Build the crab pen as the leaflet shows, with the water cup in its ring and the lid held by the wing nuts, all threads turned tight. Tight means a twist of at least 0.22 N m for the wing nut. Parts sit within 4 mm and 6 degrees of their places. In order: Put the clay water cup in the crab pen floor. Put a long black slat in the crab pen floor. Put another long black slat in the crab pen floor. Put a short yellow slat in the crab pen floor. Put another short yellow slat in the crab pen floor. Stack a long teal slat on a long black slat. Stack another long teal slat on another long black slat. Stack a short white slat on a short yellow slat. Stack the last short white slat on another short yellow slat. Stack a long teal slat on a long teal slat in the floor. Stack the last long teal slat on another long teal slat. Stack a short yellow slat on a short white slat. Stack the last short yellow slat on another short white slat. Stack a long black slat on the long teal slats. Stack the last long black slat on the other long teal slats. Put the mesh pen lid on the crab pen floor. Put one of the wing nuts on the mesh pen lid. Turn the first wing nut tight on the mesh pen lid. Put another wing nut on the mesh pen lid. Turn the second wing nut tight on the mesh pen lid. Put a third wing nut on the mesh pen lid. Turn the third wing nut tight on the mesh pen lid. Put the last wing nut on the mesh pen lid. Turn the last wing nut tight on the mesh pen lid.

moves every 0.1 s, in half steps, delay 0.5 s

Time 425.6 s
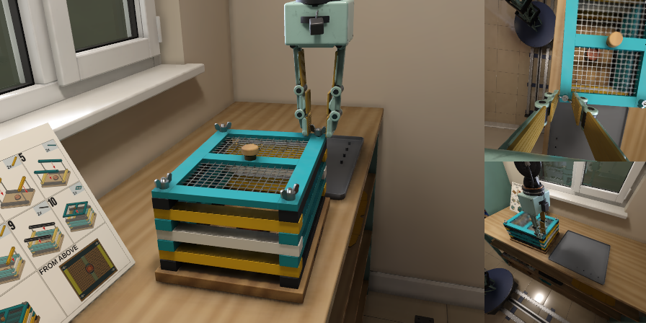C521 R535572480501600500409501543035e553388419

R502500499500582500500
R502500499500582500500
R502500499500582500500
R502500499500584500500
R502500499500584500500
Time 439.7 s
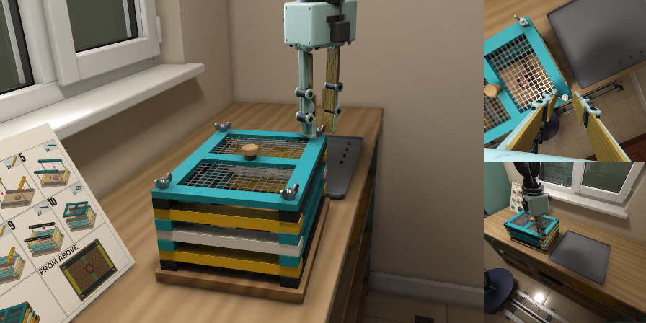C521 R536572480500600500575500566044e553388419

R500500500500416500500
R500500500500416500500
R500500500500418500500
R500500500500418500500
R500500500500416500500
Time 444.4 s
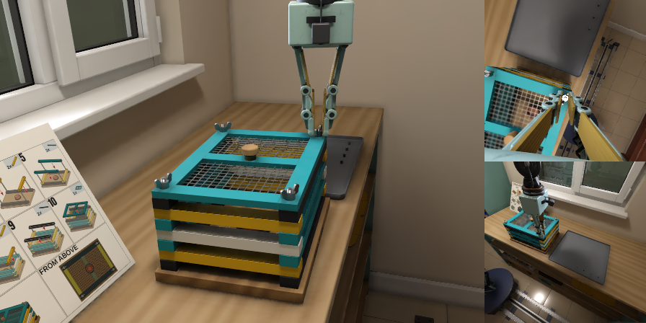C521 R535572481500600500598500480015e553388419

R499500498500582500500
R499500498500584500500
R499500498500584500500
R500500500501582502500
R500500500501582502500
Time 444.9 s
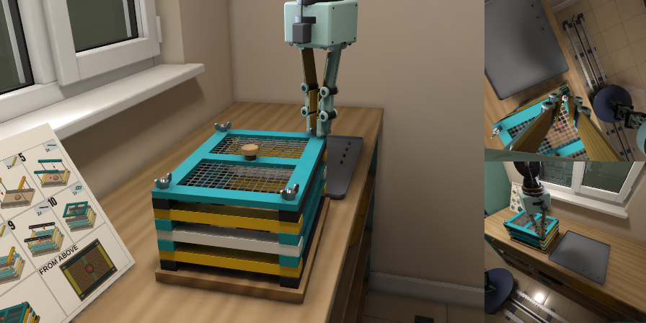C521 R536572481500600500556500417015e553388419

R500500500500582500500
R500500500500582500500
R500500500500584500500
R500500500500584500500
R500500500500576500500
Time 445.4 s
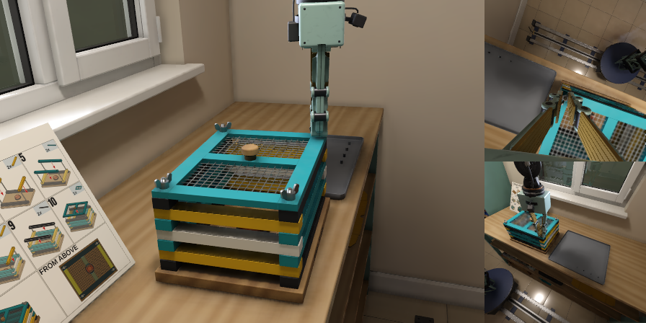C521 R536572481500600500483500401015e553388419

R500500500500548500500
R500500500500518500500
hold
hold
R500500500500466500529
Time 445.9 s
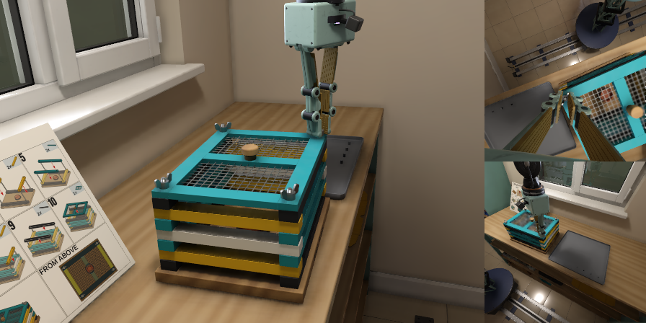C521 R536572480500600500415500447015e553388419

R500500500500430500500
R500500500500416500500
R500500500500416500500
R500500500500416500500
R500500500500416500500
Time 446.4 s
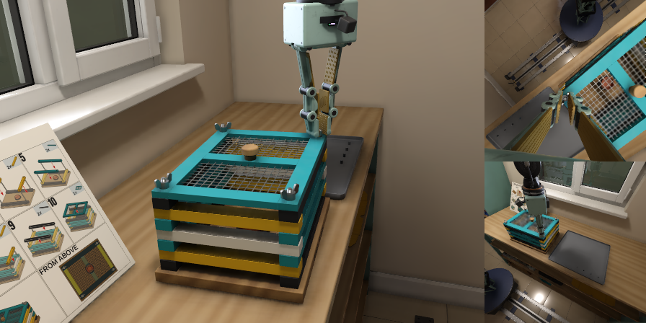C521 R535572480500600500409500459015e553388419

R500500500500416500500
R500500500500416500500
R500500500500416500500
R500500500500416500500
R500500500500416500500
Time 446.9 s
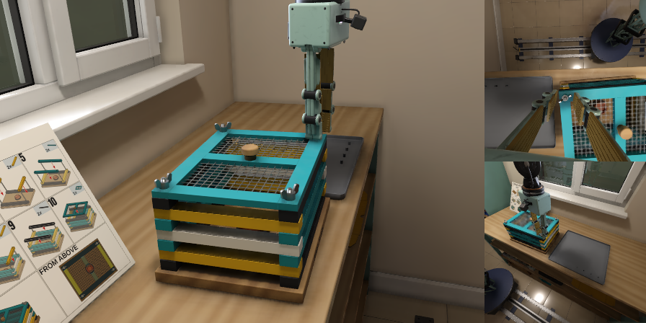C521 R535572480500600500457500410044e553388419

R500498500500416500500
R500498500500416500500
R500500500500416500500
R500500500500416500500
R500500500500416500500
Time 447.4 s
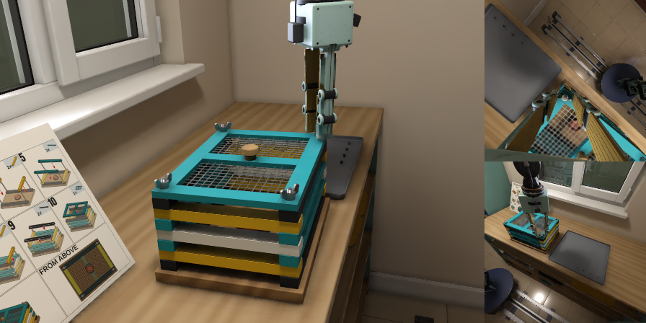C521 R535572480500600500534500406044e553388419

R500500500500416500500
R500500500500416500500
R500500500500416500500
R500500500500416500500
R501500502500416500500
